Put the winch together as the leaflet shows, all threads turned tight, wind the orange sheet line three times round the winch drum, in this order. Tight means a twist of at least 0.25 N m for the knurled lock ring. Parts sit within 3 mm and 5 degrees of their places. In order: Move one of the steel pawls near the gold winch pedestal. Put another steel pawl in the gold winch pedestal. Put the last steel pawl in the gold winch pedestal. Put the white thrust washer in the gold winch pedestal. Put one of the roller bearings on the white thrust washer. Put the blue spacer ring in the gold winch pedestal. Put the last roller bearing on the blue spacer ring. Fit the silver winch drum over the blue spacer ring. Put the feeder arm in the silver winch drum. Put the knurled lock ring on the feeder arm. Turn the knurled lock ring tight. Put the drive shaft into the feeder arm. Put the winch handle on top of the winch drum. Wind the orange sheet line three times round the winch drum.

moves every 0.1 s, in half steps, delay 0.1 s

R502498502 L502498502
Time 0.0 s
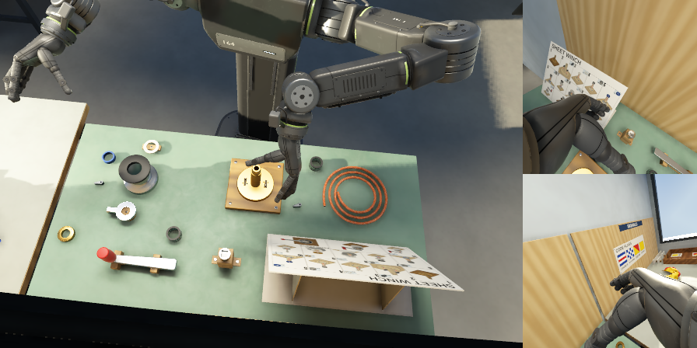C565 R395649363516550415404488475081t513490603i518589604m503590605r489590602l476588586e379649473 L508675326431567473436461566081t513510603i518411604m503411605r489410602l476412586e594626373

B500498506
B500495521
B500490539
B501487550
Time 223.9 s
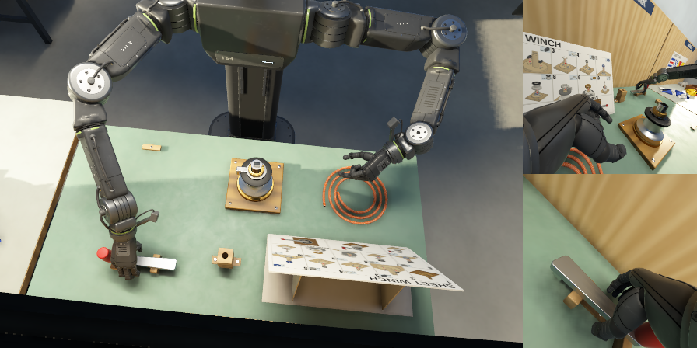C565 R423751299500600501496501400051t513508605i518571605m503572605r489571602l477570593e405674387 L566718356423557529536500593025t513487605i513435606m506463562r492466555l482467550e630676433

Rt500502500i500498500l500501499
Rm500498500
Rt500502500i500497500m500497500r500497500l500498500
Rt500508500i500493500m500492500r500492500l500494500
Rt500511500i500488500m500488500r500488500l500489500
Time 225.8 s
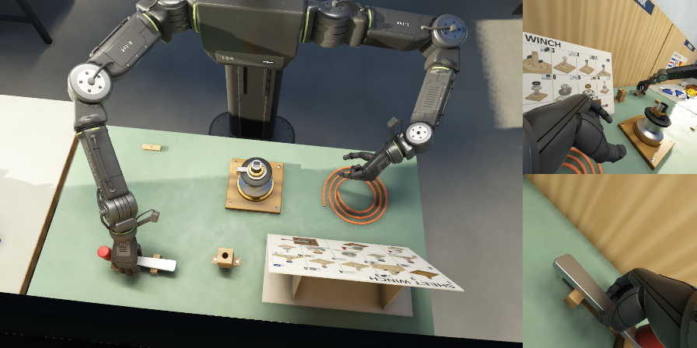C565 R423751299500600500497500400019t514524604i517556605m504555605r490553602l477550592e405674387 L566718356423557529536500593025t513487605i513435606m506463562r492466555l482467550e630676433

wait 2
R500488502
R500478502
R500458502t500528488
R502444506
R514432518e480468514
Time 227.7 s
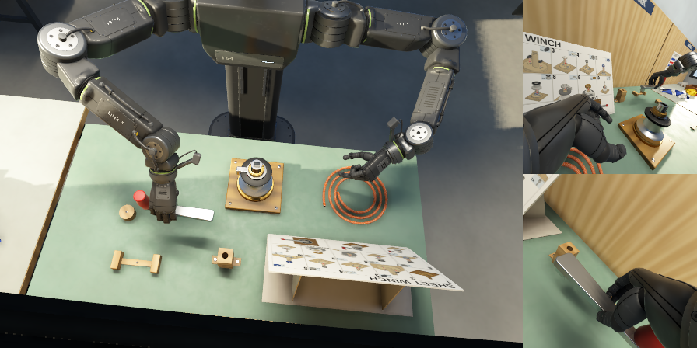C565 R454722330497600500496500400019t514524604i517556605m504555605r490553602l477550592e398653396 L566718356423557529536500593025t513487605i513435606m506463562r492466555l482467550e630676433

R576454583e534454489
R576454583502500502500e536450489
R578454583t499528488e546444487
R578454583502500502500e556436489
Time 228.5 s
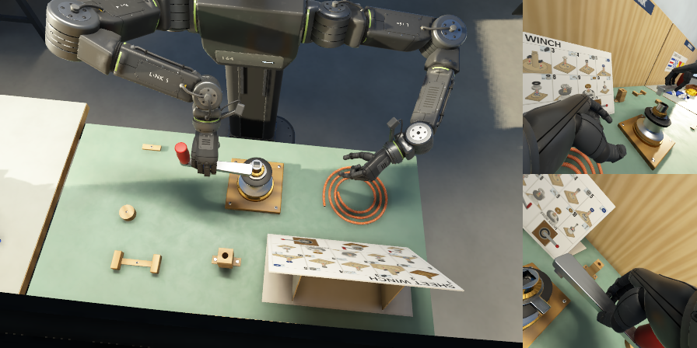C565 R479708355496600500496500400019t513523604i517556605m504555606r490553603l477550592e414633394 L566718356423557529536500593025t513487605i513435606m506463562r492466555l482467550e630676433

R523510528e540478495
R508514512
R502512506
hold
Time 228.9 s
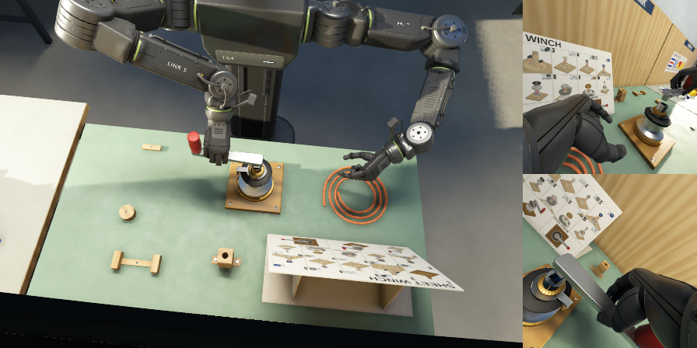C565 R483709360495600501496501400019t513523604i517556605m504555606r490553603l477550592e419630393 L566718356423557529536500593025t513487605i513435606m506463562r492466555l482467550e630676433

hold
hold
hold
R498496504496498506500
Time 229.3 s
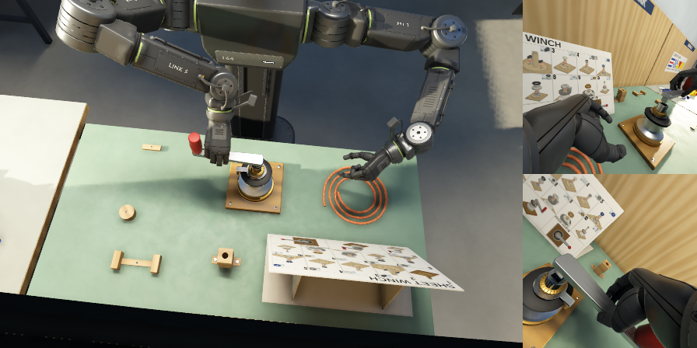C565 R483710360495600501496501400019t513523604i517556605m504555606r490553603l477550592e419631393 L566718356423557529536500593025t513487605i513435606m506463562r492466555l482467550e630677433

R500494506492498510500
R504492508488496514500e536478497
R504490508486496516500e546470501
R504492506486496516500e548466505
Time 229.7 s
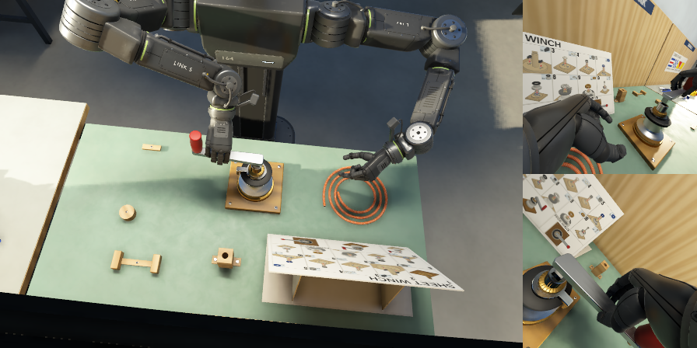C565 R483709360488599496498496400019t513523604i517556605m504555606r490553603l477550592e424628393 L566718356423557529536500593025t513487605i513435606m506463562r492466555l482467550e630676433

R502492506488496514500e546468509
R500494504492498510500e538472509
R500494504e530476511
R500496504498500504500
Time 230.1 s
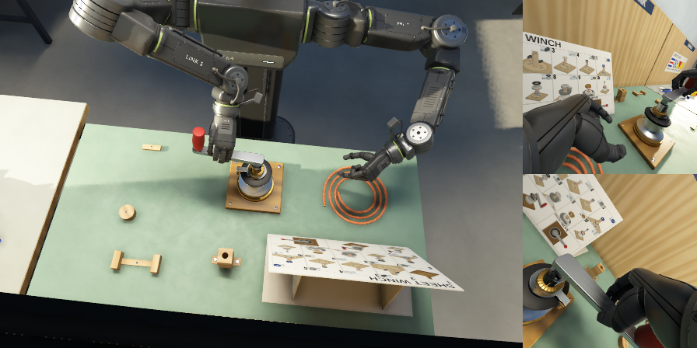C565 R484708361482598490500490400019t513523604i517556605m504555606r490553603l477550592e430623394 L566718356423557529536500593025t513487605i513435606m506463562r492466555l482467550e630676433

hold
hold
hold
R496498502498498500500
R496500502
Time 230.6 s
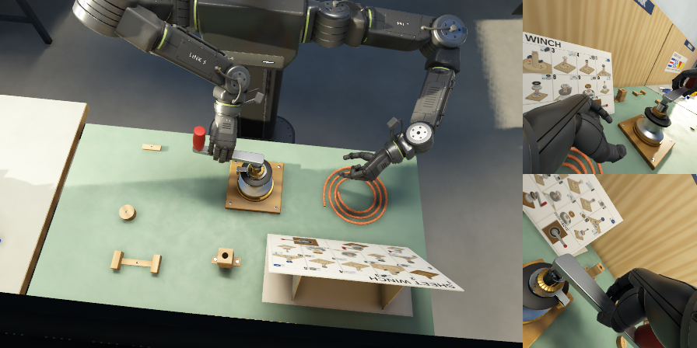C565 R484708361481598490500490400019t513523604i517556605m504555606r490553603l477550592e432622395 L566718356423557529536500593025t513487605i513435606m506463562r492466555l482467550e630676433

R496502502
R498504502498500500500
R500504502
R500504502
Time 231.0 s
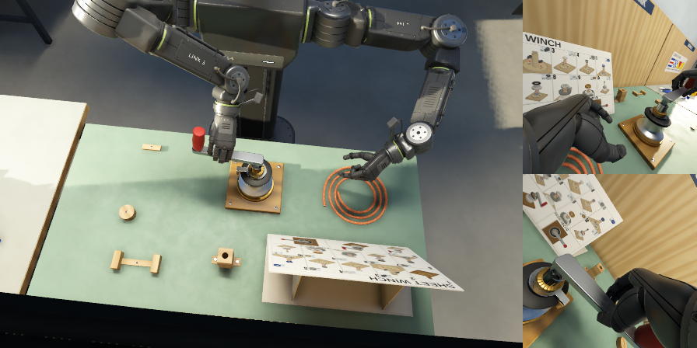C565 R483709361481598489501489401019t513523604i517556605m504555606r490553603l477550592e432622394 L566718356423557529536500593025t513487605i513435606m506463562r492466555l482467550e630676433

R500502504
R500500506
hold
R502498506
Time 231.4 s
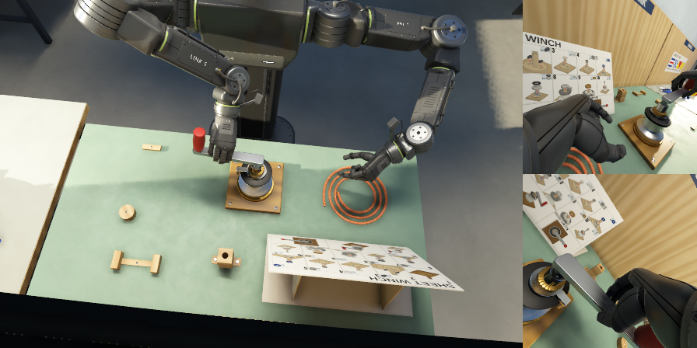C565 R484710361481598489501489401019t513523604i517556605m504555606r490553603l477550592e432623394 L566718356423557529536500593025t513487605i513435606m506463562r492466555l482467550e630676433

R502500506
R502500506502500498500
R500500504504500498500
R496502502506500496500
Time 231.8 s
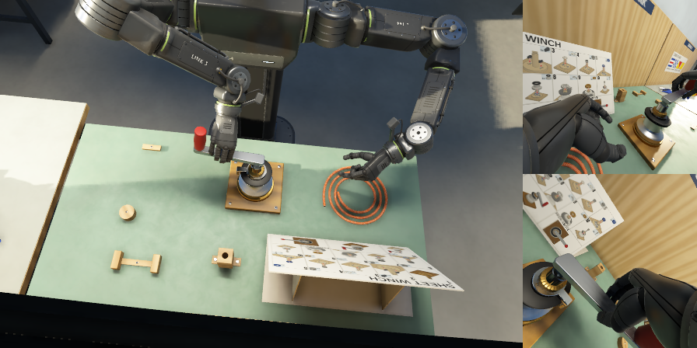C565 R484710361481598489500489401019t513523604i517556605m504555606r490553603l477550592e432623394 L566718356423557529536500593025t513487605i513435606m506463562r492466555l482467550e630676433

R496502500508500494500
R496504498508500492500
R496504498510500492500
R494504498510500492500
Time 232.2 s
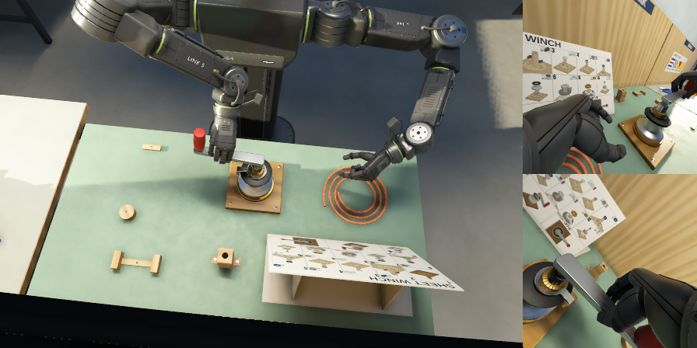C565 R484711361485599493500493400019t513523604i517556605m504555606r490553603l477550592e429624394 L566718356423557529536500593025t513487605i513435606m506463562r492466555l482467550e630676433

R494504498510500492500
R496504498508500494500
R496504500508500494500
R496504500
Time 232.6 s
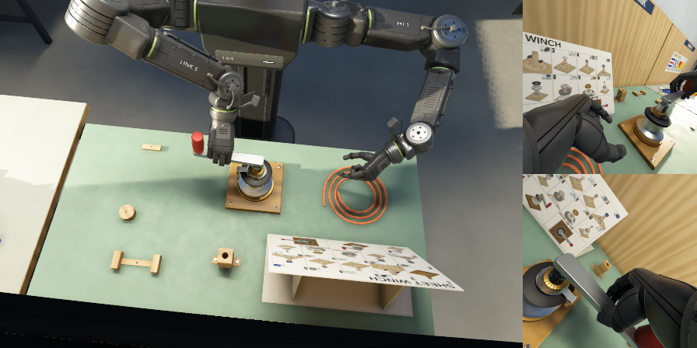C565 R484712360489599499500499400019t513523604i517556605m504555606r490553603l477550592e426626393 L566718356423557529536500593025t513487605i513435606m506463562r492466555l482467550e630676433

R496504500504498496500
R496504500
R496504500500500498500
R496504500
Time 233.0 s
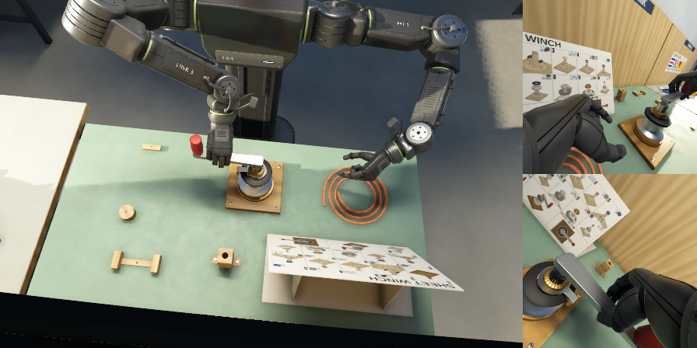C565 R483713360491600501500501400019t513523604i517556605m504555606r490553603l477550592e424627393 L566718356423557529536500593025t513487605i513435606m506463562r492466555l482467550e630676433

hold
hold
hold
R496504502
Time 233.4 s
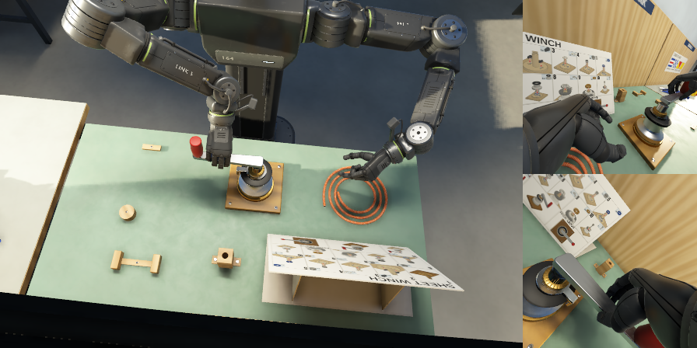C565 R483714360491600501500501400019t513523604i517556605m504555606r490553603l477550592e424628393 L566718356423557529536500593025t513487605i513435606m506463562r492466555l482467550e630676433

R496508502500500498500
R496512502e502506496
R496512504e502506496
R498508504500500498500t500527489i500483494r500494498e504502496
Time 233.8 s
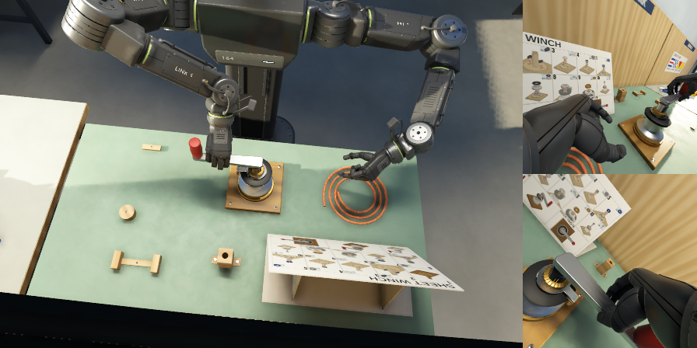C565 R483716360492600501500501400019t513523604i517556605m504555606r490553603l477550592e424628392 L566718356423557529536500593025t513487605i513435606m506463562r492466555l482467550e630676433

hold
hold
R498498502
hold
hold
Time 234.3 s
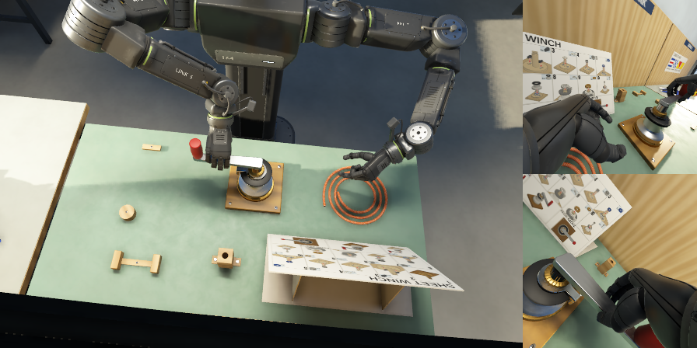C565 R483717360493600501500501400019t513523604i518556605m504555606r489553603l477550592e424629392 L566718356423557529536500593025t513487605i513435606m506463562r492466555l482467550e630676433

R498498502t499514496i500491498m500495498r500497499
Rt501500500i500500501m500499500r500499500
Rt500499500i500501500m500501500r500501500l500501500
Rt500499500i500502500m500502500r500502500l500502500
Rt499499499i500502499m500503499r500503500l500503500
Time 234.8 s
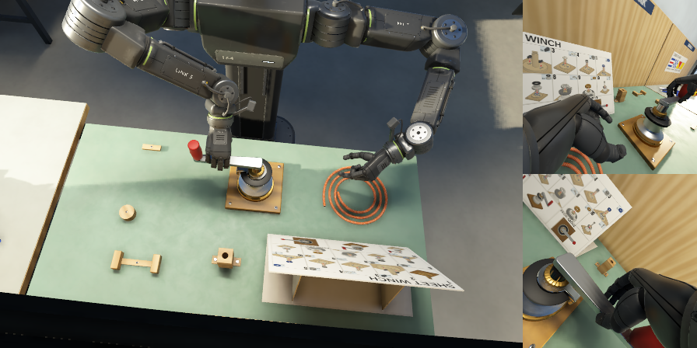C565 R483716360493600501500501400024t513521605i518558606m504556606r489554603l477551592e424629392 L566718356423557529536500593025t513487605i513435606m506463562r492466555l482467550e630676433

Rt500498500i500503500m500503500r500504500l500504500
Rt500492500i500508500m500508500r500509500l500509500
Rt500489500i500511500m500511500r501509500l500516500
Rt500491500i500507500r501510500
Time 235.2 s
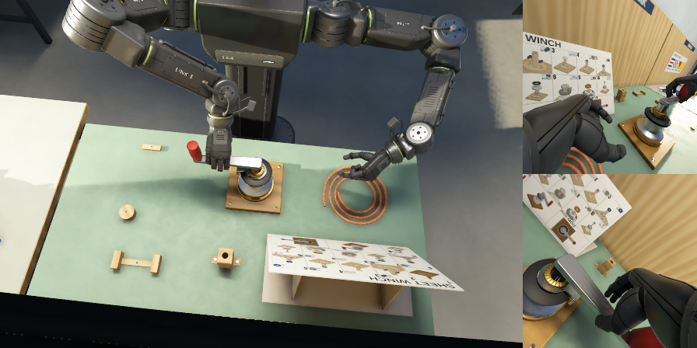C565 R483716360493600501500501400038t513514605i518565606m504564606r489562603l476561592e424629392 L566718356423557529536500593025t513487605i513435606m506463562r492466555l482467550e630676433

Rr500507499l500510500
Rt500499500
hold
hold
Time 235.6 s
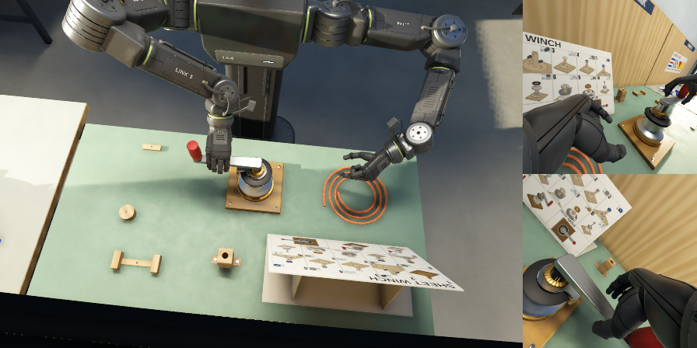C565 R483716360493600501500501400046t513510604i518568606m504569605r489569602l476571592e424629392 L566718356423557529536500593025t513487605i513435606m506463562r492466555l482467550e630676433

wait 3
R498492502
R498480502
R508466506
R526454510
R554456517
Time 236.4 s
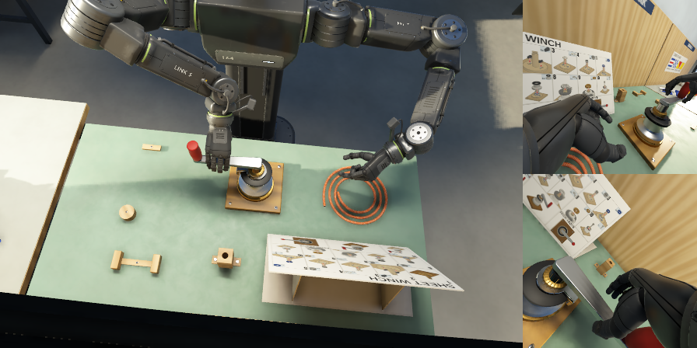C565 R483713360493600501500501400046t513510604i518568606m504569605r489569602l476571592e424626394 L566718356423557529536500593025t513487605i513435606m506463562r492466555l482467550e630676433

R582470522e576478493
R597490528
R595508528
R572520523
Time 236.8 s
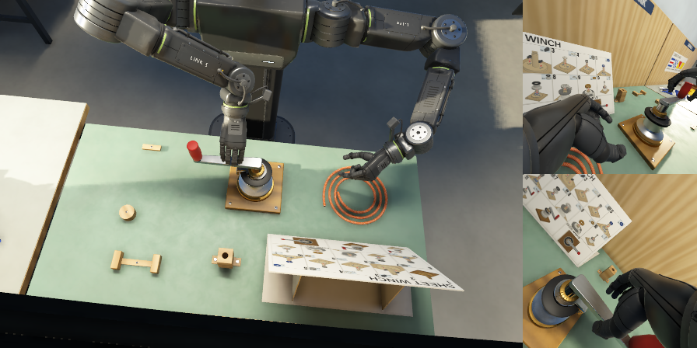C565 R496709363493600501500501400046t513510604i518568606m504569605r489569602l476571592e438624392 L566718356423557529536500593025t513487605i513435606m506463562r492466555l482467550e630676433

R540528515
R516528508
R502524504
R500518502
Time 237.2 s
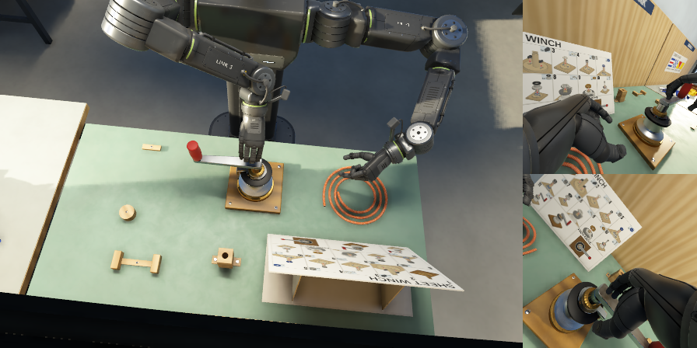C565 R504713365493600501500501400046t513510604i518568606m504569605r489569602l476571592e444626389 L566718356423557529536500593025t513487605i513435606m506463562r492466555l482467550e630676433

R498516502
R498516502
Ri501501500
R496504502
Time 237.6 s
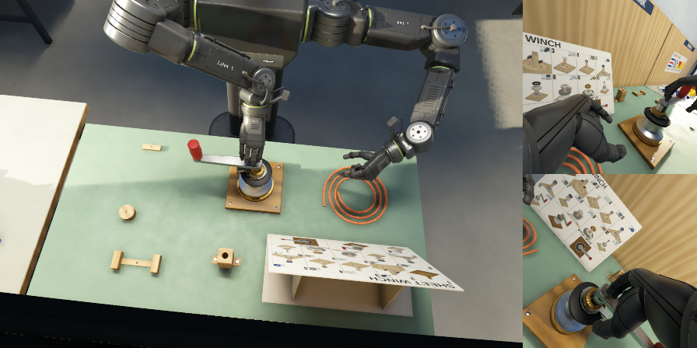C565 R504713365493600499500499400046t513510604i517568605m504569605r489569602l476571592e445627389 L566718356423557529536500593025t513487605i513435606m506463562r492466555l482467550e630676433

R496484502e496488510
R496466502
R498454502
R498456504
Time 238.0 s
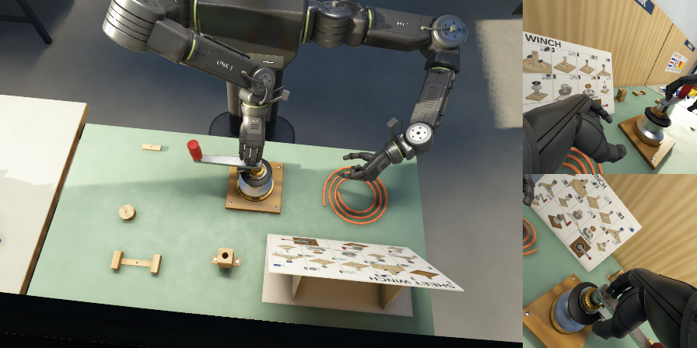C565 R504711365493600501500501400046t513510604i518569605m504569605r489569602l476571592e443624391 L566718356423557529536500593025t513487605i513435606m506463562r492466555l482467550e630676433

R498468504i500499500
R498482502
hold
hold
